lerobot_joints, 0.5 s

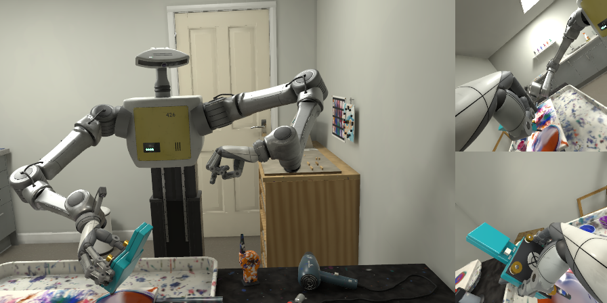R joints 51 39 -67 93 10 -33 136, 753 -11 998, 22 83 -51, 95 -31 -9, 86, tips 10 1 134, 26 104 137, 7 102 136, -10 103 132. L joints 92 80 -119 101 14 55 58, 564 221 1150, 0 -57 -82, 0 82 -57, 0, tips 23 -48 86, 19 -52 135, 7 -47 80, -11 -43 71. Torso joints 797. Base. Camera 1649 283 1437, -98 -2 -18, -1 100 -4
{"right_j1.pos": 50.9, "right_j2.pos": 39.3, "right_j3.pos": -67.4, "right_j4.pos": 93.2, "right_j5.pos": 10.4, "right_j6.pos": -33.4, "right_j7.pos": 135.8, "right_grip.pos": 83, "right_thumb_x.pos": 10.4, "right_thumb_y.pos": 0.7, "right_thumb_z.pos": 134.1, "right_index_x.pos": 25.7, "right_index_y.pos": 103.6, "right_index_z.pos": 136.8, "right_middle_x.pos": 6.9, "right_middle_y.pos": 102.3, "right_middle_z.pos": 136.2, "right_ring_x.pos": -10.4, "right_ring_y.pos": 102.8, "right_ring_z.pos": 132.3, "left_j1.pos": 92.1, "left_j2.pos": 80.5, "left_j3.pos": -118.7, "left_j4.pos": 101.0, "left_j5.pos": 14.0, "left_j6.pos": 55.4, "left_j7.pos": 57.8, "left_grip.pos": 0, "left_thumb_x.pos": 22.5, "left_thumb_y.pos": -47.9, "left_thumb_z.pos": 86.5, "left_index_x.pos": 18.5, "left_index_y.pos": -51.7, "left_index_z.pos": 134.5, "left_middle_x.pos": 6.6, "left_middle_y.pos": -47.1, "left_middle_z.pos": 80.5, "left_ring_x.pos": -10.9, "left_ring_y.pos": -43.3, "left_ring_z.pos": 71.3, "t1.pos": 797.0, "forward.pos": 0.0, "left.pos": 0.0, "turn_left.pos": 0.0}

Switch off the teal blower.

{"right_j1.pos": 49.2, "right_j2.pos": 38.9, "right_j3.pos": -66.2, "right_j4.pos": 93.3, "right_j5.pos": 5.8, "right_j6.pos": -32.2, "right_j7.pos": 134.6, "right_grip.pos": 69, "right_thumb_x.pos": 9.4, "right_thumb_y.pos": 57.8, "right_thumb_z.pos": 124.1, "right_index_x.pos": 24.5, "right_index_y.pos": 82.0, "right_index_z.pos": 138.9, "right_middle_x.pos": 6.1, "right_middle_y.pos": 82.6, "right_middle_z.pos": 134.4, "right_ring_x.pos": -10.2, "right_ring_y.pos": 93.6, "right_ring_z.pos": 133.1, "left_j1.pos": 92.1, "left_j2.pos": 80.5, "left_j3.pos": -118.7, "left_j4.pos": 101.0, "left_j5.pos": 14.0, "left_j6.pos": 55.3, "left_j7.pos": 57.8, "left_grip.pos": 0, "left_thumb_x.pos": 23.0, "left_thumb_y.pos": -48.1, "left_thumb_z.pos": 86.3, "left_index_x.pos": 18.8, "left_index_y.pos": -51.8, "left_index_z.pos": 134.5, "left_middle_x.pos": 6.5, "left_middle_y.pos": -47.1, "left_middle_z.pos": 80.5, "left_ring_x.pos": -10.9, "left_ring_y.pos": -43.3, "left_ring_z.pos": 71.9, "t1.pos": 797.2, "forward.pos": 0.2, "left.pos": -0.1, "turn_left.pos": 0.0}
